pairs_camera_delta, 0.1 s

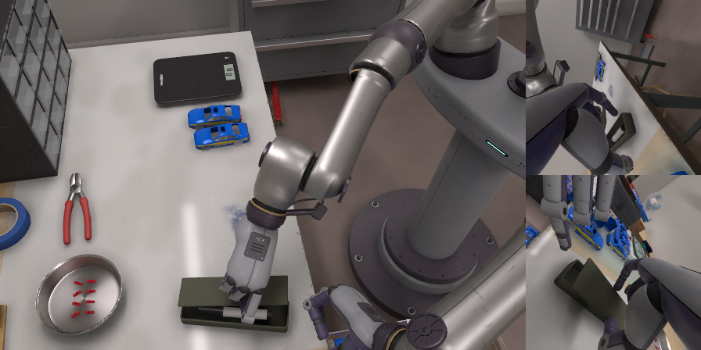R -42 202 816, -35 57 74, -16 75 -65, 19, tips 16 22 117, 26 83 114, 6 32 79, -11 28 71. L 80 252 761, -65 48 59, 14 84 -53, 41, tips 17 -8 137, 26 -94 139, 5 -37 99, -11 -31 88. Camera 828, 0 -60 -80

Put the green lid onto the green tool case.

R: position x=-1 y=+20 z=-1 rotation rx=+1.5 ry=-4.0 rz=+5.5 grip=-15 thumb thumb_x=+1 thumb_y=+8 thumb_z=-2 index index_x=-1 index_y=-9 index_z=-4 middle middle_x=+0 middle_y=+0 middle_z=+0 ring ring_x=+0 ring_y=+0 ring_z=+0 | L: grip=-1 thumb thumb_x=+0 thumb_y=+0 thumb_z=+0 index index_x=+1 index_y=+0 index_z=+0 middle middle_x=+0 middle_y=+0 middle_z=+0 ring ring_x=+0 ring_y=+0 ring_z=+0
